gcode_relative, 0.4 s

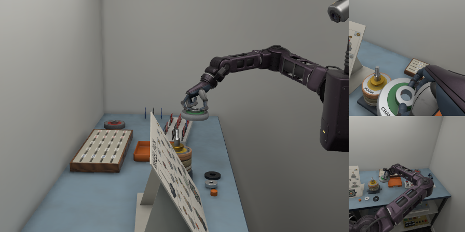R 533 -142 1106, -9 46 -88, 98 20 0, 19, tips 13 17 91, 14 60 92, 5 38 53, -9 35 47, -18 35 43. Base. Camera 369 1329 1492, 15 -95 -26, -99 -16 2

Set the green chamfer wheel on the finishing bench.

G91 G1 X-2.9 Y-9.7 Z-88.5 A-0.1 B0.3 C-1.0 S3.9
